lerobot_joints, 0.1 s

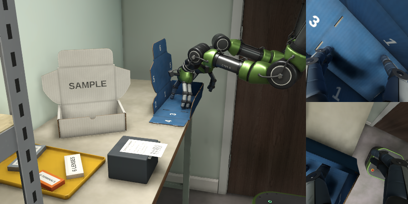R joints -16 3 107 -2 -70 164, 529 -123 840, 6 -20 -98, -88 -47 4, 91, tips 0 -67 146, 12 41 147, -12 40 148. L joints -22 16 85 11 -61 140, 613 22 820, 20 17 -97, 59 -81 -2, 118, tips 0 68 146, 12 -67 147, -12 -68 147. Torso joints 616. Base. Camera 369 1320 1279, 25 -91 -33, -96 -27 0
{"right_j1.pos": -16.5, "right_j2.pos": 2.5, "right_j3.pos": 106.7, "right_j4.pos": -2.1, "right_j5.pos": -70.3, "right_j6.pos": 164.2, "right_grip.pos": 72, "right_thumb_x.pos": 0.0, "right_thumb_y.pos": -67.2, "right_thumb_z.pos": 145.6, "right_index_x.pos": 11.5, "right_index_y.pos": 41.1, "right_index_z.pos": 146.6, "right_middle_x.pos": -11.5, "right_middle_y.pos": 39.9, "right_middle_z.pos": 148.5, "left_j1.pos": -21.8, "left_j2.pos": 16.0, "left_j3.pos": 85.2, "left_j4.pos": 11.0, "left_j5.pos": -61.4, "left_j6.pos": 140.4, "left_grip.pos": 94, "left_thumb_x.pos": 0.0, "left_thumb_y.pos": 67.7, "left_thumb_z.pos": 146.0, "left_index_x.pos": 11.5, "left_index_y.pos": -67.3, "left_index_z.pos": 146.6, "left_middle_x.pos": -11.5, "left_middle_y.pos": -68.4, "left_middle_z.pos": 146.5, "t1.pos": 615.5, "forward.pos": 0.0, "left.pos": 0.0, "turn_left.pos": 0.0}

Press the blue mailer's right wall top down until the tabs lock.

{"right_j1.pos": -13.2, "right_j2.pos": 2.1, "right_j3.pos": 113.0, "right_j4.pos": 4.5, "right_j5.pos": -71.9, "right_j6.pos": 163.3, "right_grip.pos": 72, "right_thumb_x.pos": 0.0, "right_thumb_y.pos": -66.1, "right_thumb_z.pos": 146.0, "right_index_x.pos": 11.5, "right_index_y.pos": 40.8, "right_index_z.pos": 146.5, "right_middle_x.pos": -11.5, "right_middle_y.pos": 40.4, "right_middle_z.pos": 147.5, "left_j1.pos": -21.0, "left_j2.pos": 14.4, "left_j3.pos": 84.5, "left_j4.pos": 13.6, "left_j5.pos": -57.8, "left_j6.pos": 137.9, "left_grip.pos": 82, "left_thumb_x.pos": 0.0, "left_thumb_y.pos": 66.7, "left_thumb_z.pos": 146.1, "left_index_x.pos": 11.5, "left_index_y.pos": -67.6, "left_index_z.pos": 146.5, "left_middle_x.pos": -11.5, "left_middle_y.pos": -43.7, "left_middle_z.pos": 151.4, "t1.pos": 614.8, "forward.pos": -0.1, "left.pos": 0.1, "turn_left.pos": 0.0}
